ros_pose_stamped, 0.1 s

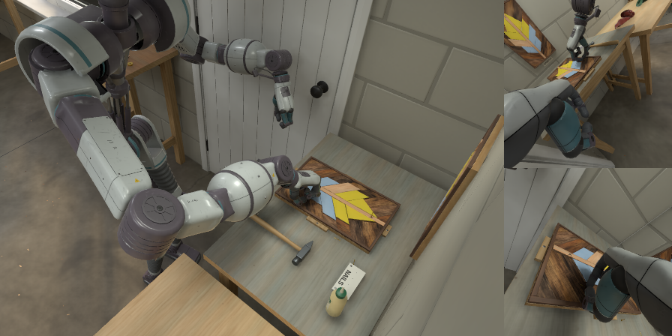R 642 67 888, 20 -3 -98, 57 82 10, 0, tips 24 49 133, 28 68 135, 9 55 81. L 414 387 913, 0 0 -100, -72 69 0, 4, tips 24 -41 133, 27 -75 136, 9 -55 93. Base. Camera 787 -750 1897, -27 63 -73, 90 43 3
right_pose: {position: {x: 0.6422, y: 0.0675, z: 0.8881}, orientation: {x: 0.301, y: 0.948, z: 0.019, w: 0.100}}
right_gripper: {position: 0.0000}
right_thumb: {thumb_x: 0.0241, thumb_y: 0.0491, thumb_z: 0.1327}
right_index: {index_x: 0.0276, index_y: 0.0676, index_z: 0.1346}
right_middle: {middle_x: 0.0090, middle_y: 0.0550, middle_z: 0.0814}
left_pose: {position: {x: 0.4137, y: 0.3867, z: 0.9132}, orientation: {x: -0.393, y: 0.919, z: -0.001, w: 0.000}}
left_gripper: {position: 0.0036}
left_thumb: {thumb_x: 0.0239, thumb_y: -0.0409, thumb_z: 0.1331}
left_index: {index_x: 0.0268, index_y: -0.0752, index_z: 0.1355}
left_middle: {middle_x: 0.0086, middle_y: -0.0545, middle_z: 0.0927}
base: {forward: 0.0000, left: 0.0000, turn_left: 0.000}

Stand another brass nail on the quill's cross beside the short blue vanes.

right_pose: {position: {x: 0.6422, y: 0.0675, z: 0.8911}, orientation: {x: 0.302, y: 0.948, z: 0.018, w: 0.100}}
right_thumb: {thumb_x: 0.0248, thumb_y: 0.0519, thumb_z: 0.1314}
right_index: {index_x: 0.0285, index_y: 0.0653, index_z: 0.1340}
right_middle: {middle_x: 0.0090, middle_y: 0.0551, middle_z: 0.0813}
left_pose: {position: {x: 0.4136, y: 0.3867, z: 0.9130}, orientation: {x: -0.393, y: 0.919, z: -0.001, w: 0.000}}
left_gripper: {position: 0.0037}
left_thumb: {thumb_x: 0.0240, thumb_y: -0.0408, thumb_z: 0.1331}
left_index: {index_x: 0.0267, index_y: -0.0752, index_z: 0.1354}
left_middle: {middle_x: 0.0086, middle_y: -0.0546, middle_z: 0.0932}
base: {forward: 0.0001, left: -0.0001, turn_left: 0.000}
